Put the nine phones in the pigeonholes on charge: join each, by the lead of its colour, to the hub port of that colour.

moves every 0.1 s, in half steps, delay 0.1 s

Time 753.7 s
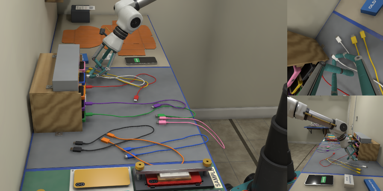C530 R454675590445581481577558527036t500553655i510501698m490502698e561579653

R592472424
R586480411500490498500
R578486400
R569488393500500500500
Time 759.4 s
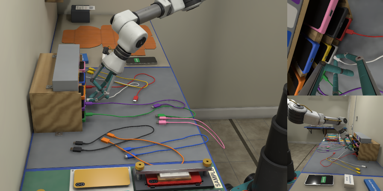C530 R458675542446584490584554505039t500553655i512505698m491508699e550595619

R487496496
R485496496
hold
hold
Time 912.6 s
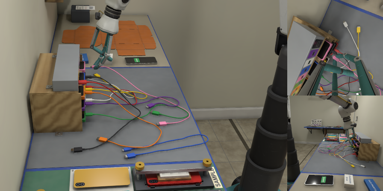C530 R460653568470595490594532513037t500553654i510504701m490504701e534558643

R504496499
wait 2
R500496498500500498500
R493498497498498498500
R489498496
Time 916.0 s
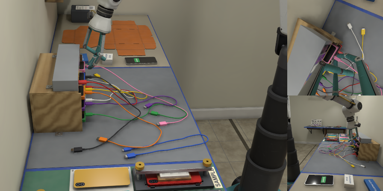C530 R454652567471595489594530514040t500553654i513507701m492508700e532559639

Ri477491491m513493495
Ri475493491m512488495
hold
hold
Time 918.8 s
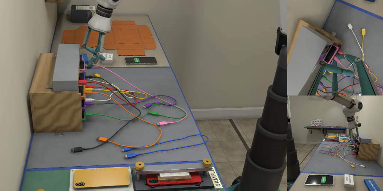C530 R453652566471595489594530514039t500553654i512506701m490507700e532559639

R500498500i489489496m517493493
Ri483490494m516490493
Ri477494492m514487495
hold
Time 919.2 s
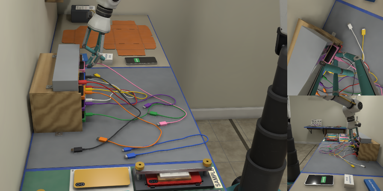C530 R453652567471595489594530513037t500553654i513501701m493506699e532559639

hold
Ri491507497m501499499
Ri488510496m502499499
Ri485510495m505498498
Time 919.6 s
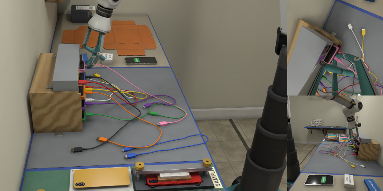C530 R453652567471595489594530513038t500553654i510505700m488506701e532559639

Ri485505494m511495496
Ri486499495m517493494
Ri488492496m524493491
hold
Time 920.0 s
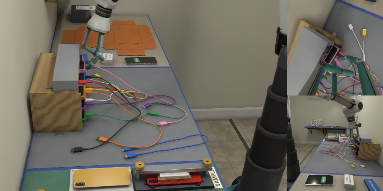C530 R453652566471595489594531514039t500553654i507510699m487504700e532559639

hold
Ri499494500m506501499
Ri500491500m507503498
Ri500489500m509505498
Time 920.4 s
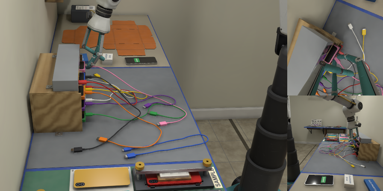C530 R453652566471595489594530514039t500553654i510507700m488504700e532559639

Ri496490498m510504496
Ri491496497m508500497
Ri488501495m506496496
Ri485505494m503493497
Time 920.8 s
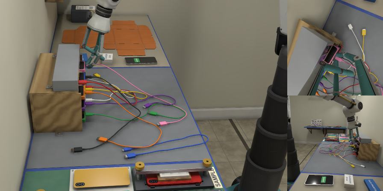C530 R453652567471595489594531513039t500553654i513501701m492509699e532559639

hold
hold
hold
hold
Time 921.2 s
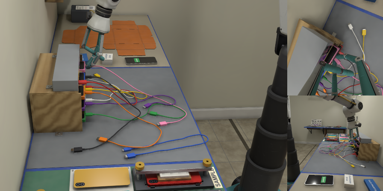C530 R453652566471595489594531514038t500553654i508505698m486505699e532559639

hold
R514496502
R525496506
R544500514500502502500
R560504524500506502500
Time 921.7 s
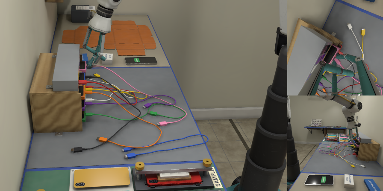C530 R454652567471595489594531514038t500553654i508505698m486505699e532559639

R569516540503516506500
R573526558505524509500
R573538572506532511500e538488551
R572544578506536513500
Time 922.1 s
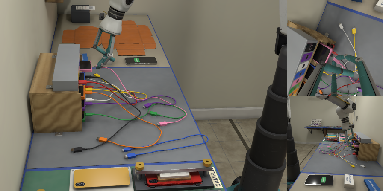C530 R465656575466594494594534505039t500553654i507508698m486503699e538557648

R570548579506538513500
R568550577506538513500
R563552572506536511500
R560554562505534509500
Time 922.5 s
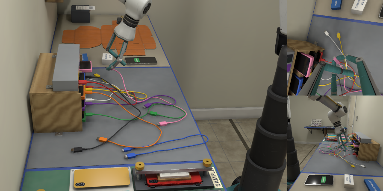C530 R473662586460592503591540490039t500553654i507508698m486502699e542557653

R554556553505530507500
R551558543503526506500
R546556538503524504500
R541552530501520504500
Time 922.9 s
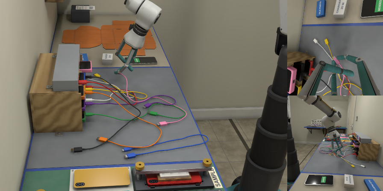C530 R481671594458590511587544477039t500553654i507508698m486502699e544558655

R532546524
R522540515500510502500
R515532508
R508524503
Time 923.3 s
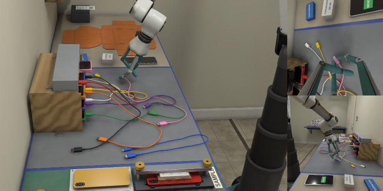C530 R485678598457589515584545470039t500553654i507509698m486502699e544560654

R504516501
hold
R504504499
hold
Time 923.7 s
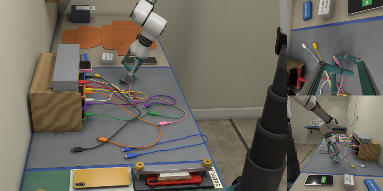C530 R486681599458589515584545469039t500553654i507509698m486502699e544562653

hold
hold
Ri507504500m495503500
Ri512507500m491505500
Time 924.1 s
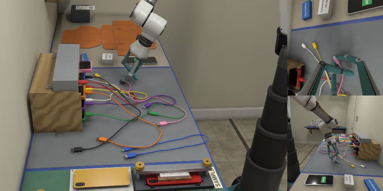C530 R486682599458589515584545469040t500553654i508509697m485502698e544562653

Ri512507499m489507499
Ri514509500m496502500
Ri510507502m503498500
Ri504505504m505497500
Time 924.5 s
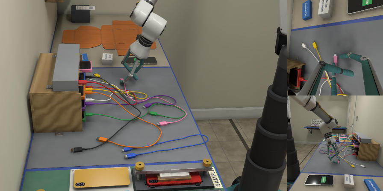C530 R486681599457589515584545469054t500553654i518514695m477507698e544562653

Ri493499503m504498500
Ri489498503
Ri489498503
Ri487498501
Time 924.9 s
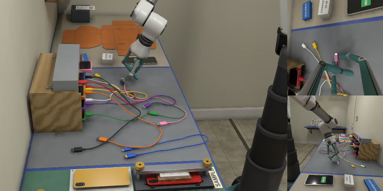C530 R486681599458589516584545470046t500553654i512511699m482505698e544562653

hold
Ri495503497m502499500
Ri503507496m504499500
Ri507508497m505499500
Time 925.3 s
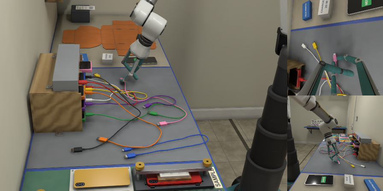C530 R486681599458589516584545470043t500553654i505510698m481504699e544562653

Ri510506497m505500500
Ri515504500m500501500
Ri515501503m498501500
Ri507495505m497500500
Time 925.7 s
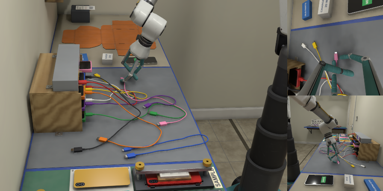C530 R486682599458589515584545469048t500553654i517515694m485504699e544562653

Ri494490503m498500500
R500498502500500502500i492493503
R500500500i488498502
Ri494504500
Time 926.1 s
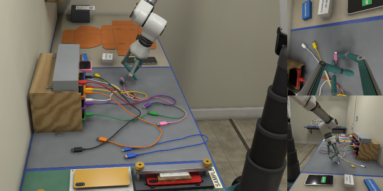C530 R486682599457589516584545469044t500553654i514506699m483504699e544562653

Ri495509499
Ri498514497
R502496498i503516497
R504490497i507514498
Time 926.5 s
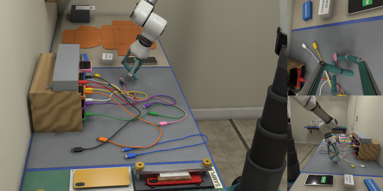C530 R486682599457589516584546470044t500553654i507513696m482504699e544562653

R504480499i513510501
R504470499500504500500i515501505
R502464500502510502500i509487505
R502468498503522504500i499488503m501502500
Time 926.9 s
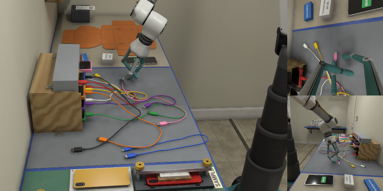C530 R486679599457589516583546469054t500553654i522521698m482504699e544562654

R501476496505534503500i493492501m501503501e481504479
R501484494505542505500i493498500m501503501e473512468
R499490494505546505500m501502500e470516462
R499494494505546505500i498499500e470520458
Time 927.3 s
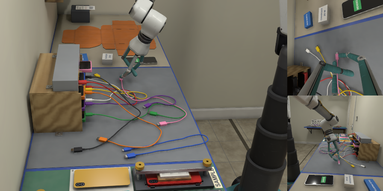C530 R486676599459588524576548457047t500553654i516510700m484507700e542562652

R499496496505546505500m501501500
R499496496507546505500
R499496494507548505500
R499498494507548507500
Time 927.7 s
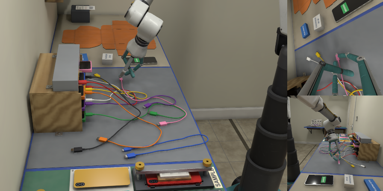C530 R485675599465586537561551440046t500553654i515509700m485509699e536566644

R497498496507548507500
R497500496505546507500
R497498496505544505500
R499498496505540505500
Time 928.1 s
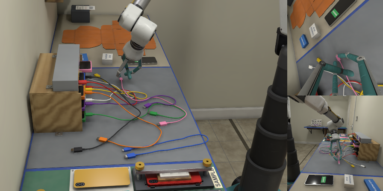C530 R485675599472584548543555428046t500553654i515509700m485509699e533569637

R500498498505534503500
R500498498503526504500
R500498500502520502500
hold
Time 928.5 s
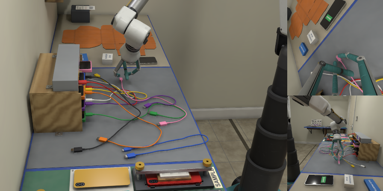C530 R485675599479582553530557423046t500553654i515509700m485509699e531572633

hold
hold
hold
R500500498500508502500
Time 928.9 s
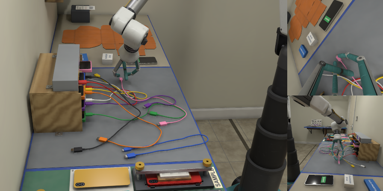C530 R485675600480582554528557423046t500553654i515509700m485509699e531572632

R497504496500518500500
R493512495500528500500
R493520495500532500500
R495526497500526500500
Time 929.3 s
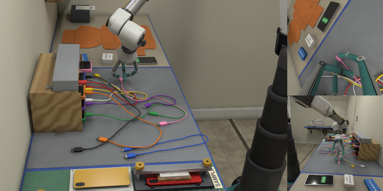C530 R485677599485582555521557421046t500553654i515509700m485509699e530573630

R498528498
R500524500500508500500
R502520500
R502514498
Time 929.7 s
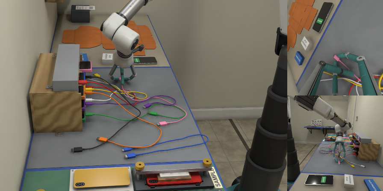C530 R484681599491582557514557419045t500553654i515509700m485509699e529576626

R502512500
Ri501505500m500504501
Ri501509501m500508502
Ri501513502m499512503
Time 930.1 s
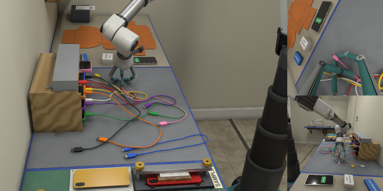C530 R484682599491582557513557419043t500553654i516505698m485505698e529577625

Ri500516503m498516503
R504508501500500500500i500519504m497519504
hold
hold
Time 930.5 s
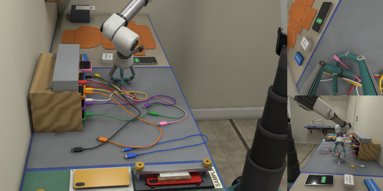C530 R484681599491582557513558419045t500553654i515508699m485508699e529577625

Ri488493498m512493498
Ri478487491m522487491
Ri479489491
Ri485498494m515498494
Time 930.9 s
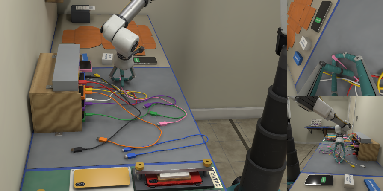C530 R484683599491582557513557419036t500553654i510500698m490500697e529577625

Ri484500495
hold
R502498502
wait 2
R502492502500498500500
R502484502500494500500
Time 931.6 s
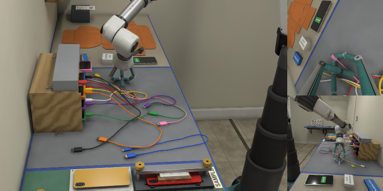C530 R484683599491582557513557419036t500553654i510499697m489499697e529578625

R500472502500488500500
R500460500500484500500
R500448498500474500500
R497442494500466502500e503460532
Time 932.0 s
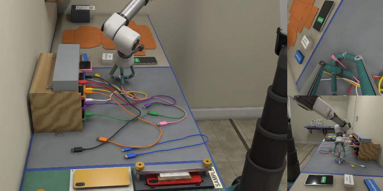C530 R484680599488582556517557420036t500553654i510500697m489500697e529576627

R493440491500456502500
R490442487500452500500
R487448484500450500500
R487452484502448500500
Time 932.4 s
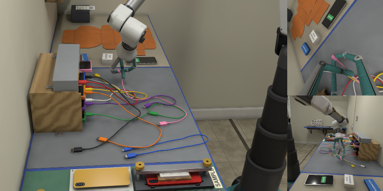C530 R482672598477582552532557424036t500553654i510500697m489500697e530570632

R487456480500448500500
R489458479502448500500
R488460475500448500500
R490462473500448500500
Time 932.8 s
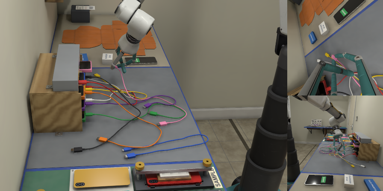C530 R478665595463582544553557438036t500553654i510500697m489500697e533564639

R492464471500448500500
R493466469500448502500
R495468464500448502500
R496470462500448502500
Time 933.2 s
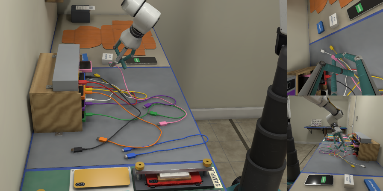C530 R475660590452582532568557454036t500553654i510500697m489500697e535561644

R498472460500448500500
R498474458500446500500
R498474456500446500500
R496476456500446500500
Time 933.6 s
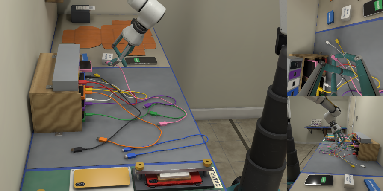C530 R474656583445582518578557474036t500553654i510500697m489500697e538559648

R489478455498448500500
R483482456498450498500
R478488457498454498500
R472492462497460496500e503490504
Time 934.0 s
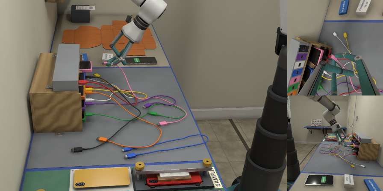C530 R472653575443582503582557496036t500553654i510500697m489500697e540557650

R473496470499468496500e498488500
R476498477499474496500e498492498
R481498483500482498500
R488498488498488498500
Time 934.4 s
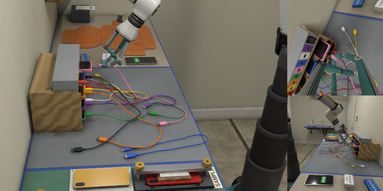C530 R468653570445583493583555510036t500553654i510500697m489500697e540556650

R495496493498492500500
R497496494
R502496498500498500500
R502498498
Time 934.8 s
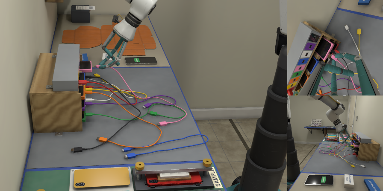C530 R466653569446583490582555513036t500553654i510500697m489500697e540556650

hold
hold
hold
R500496500500502500500
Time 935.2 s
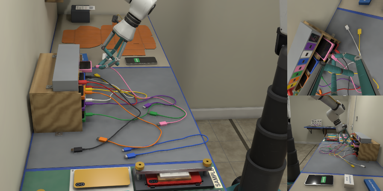C530 R466653569446584490583555513036t500553654i510500697m489500697e539556650

R496496501500504498500
R494496499
hold
R496498499
R496498499
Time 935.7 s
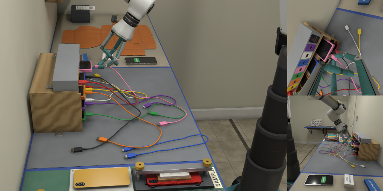C530 R465653569447584490583554512036t500553654i510500697m489500697e539556649

R496498499
R495496497
R493496497
R491496495
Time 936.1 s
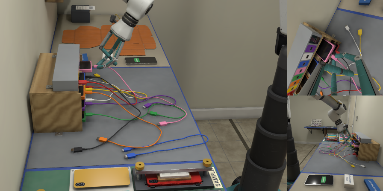C530 R464653569447584491583554512036t500553654i510500697m489501697e538556649

R487496496
R485498496
R485498496
R486498498
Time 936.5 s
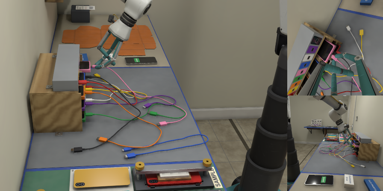C530 R461653568447584491583554512036t500553654i510500697m489501697e538556648

R488498498
R486498498
R487498496
R487496496
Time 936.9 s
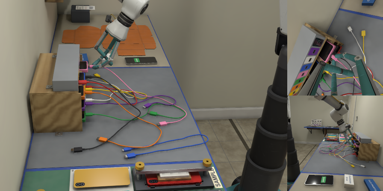C530 R459653568447584491583554512036t500553654i510500697m489501697e537557647

R489496496
R490496497
R492496497
R492494497
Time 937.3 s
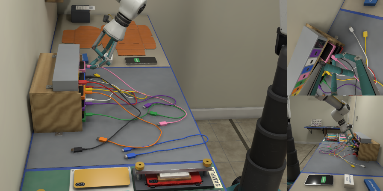C530 R457653568447584491583554512036t500553654i510500697m489501697e536557646

hold
hold
hold
R498498498
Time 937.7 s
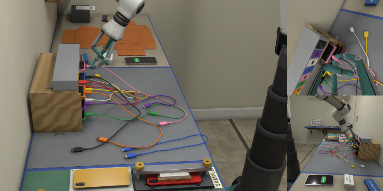C530 R456653567447584491584554512036t500553654i510501697m489503697e536557645

hold
hold
hold
R498496498
